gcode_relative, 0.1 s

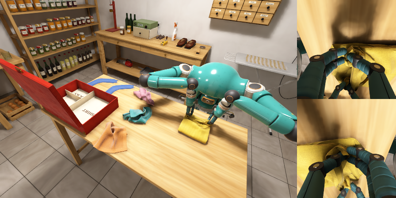R 317 -77 39, 0 17 -99, -100 2 0, 0, tips 0 -8 144, 12 8 145, -12 8 146. L 315 62 43, -2 -18 -98, 100 -2 -1, 0, tips 0 9 144, 12 -7 145, -12 -9 146. Base. Camera 1070 -7 714, -69 -36 -63, -50 86 5

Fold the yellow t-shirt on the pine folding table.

T1 G91 G1 X0.0 Y0.0 Z0.0 A0.0 B0.0 C0.0 S21.5
T1 M100 (thumb) 0.0 -1.6 0.9
T1 M100 (index) 0.0 1.9 0.6
T1 M100 (middle) 0.0 2.1 0.1
T2 G91 G1 X-0.6 Y0.2 Z-0.6 A0.0 B0.0 C0.0 S22.4
T2 M100 (thumb) 0.0 2.6 0.3
T2 M100 (index) 0.0 -1.0 0.1
T2 M100 (middle) 0.0 -2.6 0.1
